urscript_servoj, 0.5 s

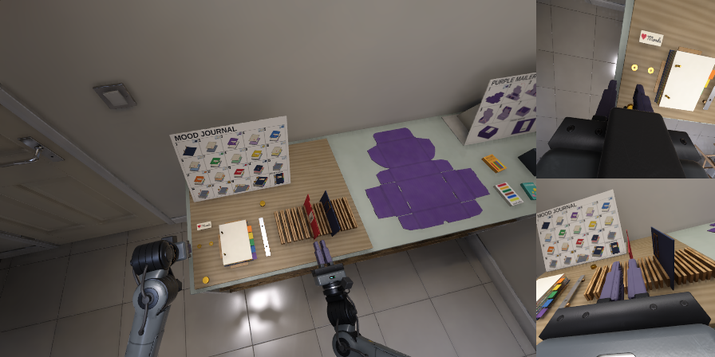R joints -1 35 -77 84 68 10 -137, 379 -178 905, 98 21 0, 21 -98 -6, 13. L joints -21 6 -3 125 20 -90 -2, 354 278 946, 25 5 -97, 21 -98 0, 30. Torso joints 575. Base. Head 0 62. Camera 224 0 1689, 47 0 -88, 0 -100 0
servoj([-0.0237, 0.6136, -1.3414, 1.4675, 1.1948, 0.1804, -2.3890]) # right
rq_move(220) # right
servoj([-0.3664, 0.1020, -0.0600, 2.1852, 0.3441, -1.5653, -0.0319]) # left
rq_move(173) # left
set_torso([0.575])
set_base([0.000, 0.000, 0.0000])
set_head([-0.0016, 1.0837])

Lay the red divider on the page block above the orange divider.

servoj([0.0547, 0.6075, -1.3480, 1.4324, 1.1539, 0.1337, -2.4101]) # right
servoj([-0.3665, 0.1036, -0.0615, 2.1858, 0.3444, -1.5660, -0.0300]) # left
set_base([0.000, 0.000, -0.0001])
